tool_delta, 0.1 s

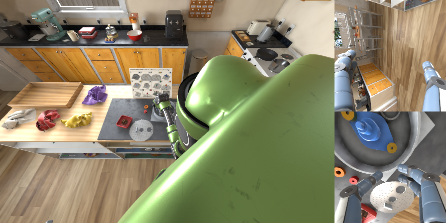R -70 798 542, 3 100 -2, 63 -3 -77, 29, tips 0 -23 145, 12 23 147, -12 23 147. L -545 656 -178, -82 57 9, 57 82 -6, 126, tips 0 75 145, 12 -74 147, -12 -74 147. Base. Head -54 56. Camera 922, 0 83 56, 100 0 0

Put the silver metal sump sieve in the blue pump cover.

R447493503495501476501t500500500i500500500m500500500 L500500500500500500500 B500500500
